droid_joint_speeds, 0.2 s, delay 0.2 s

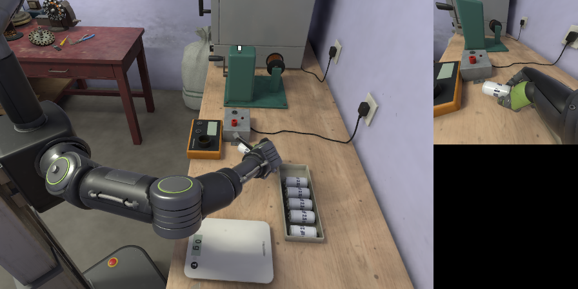R joints 120 68 42 86 -36 -34 -9, 564 -226 63, -5 56 -83, 100 8 0, 14, tips 16 35 113, 17 79 113, 7 50 63, -12 46 58, -25 44 53. Torso joints 747. Camera 35 -656 718, 48 56 -67, 75 -66 0

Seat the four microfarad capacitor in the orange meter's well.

[0.09, 0.01, -0.02, 0.01, -0.04, -0.05, 0.06, 1.00, 0.000, 0.000, 0.000, 0.000, 0.000, 0.000, 0.000, 0.000, 0.000, 0.000, 0.000, 0.000, 0.000, 0.000, 0.000, 0.000]
